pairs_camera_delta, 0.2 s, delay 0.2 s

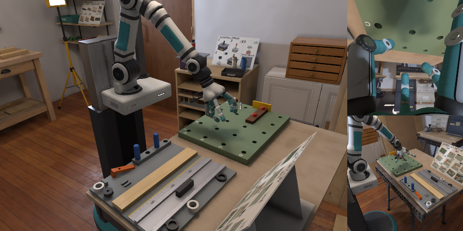R 229 -6 1135, 53 84 13, 85 -53 -2, 70, tips 0 -43 147, 109 -35 133, 25 35 146, -25 35 146, -112 -37 129. Base. Camera 1523, -5 -89 -46

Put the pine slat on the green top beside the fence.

position x=-89 y=+43 z=-76 rotation rx=+2.8 ry=+14.9 rz=+7.2 grip=-1 thumb thumb_x=+0 thumb_y=+0 thumb_z=+0 index index_x=+4 index_y=-1 index_z=-4 middle middle_x=+0 middle_y=+0 middle_z=+0 ring ring_x=+0 ring_y=+0 ring_z=+0 little little_x=+0 little_y=+0 little_z=+0
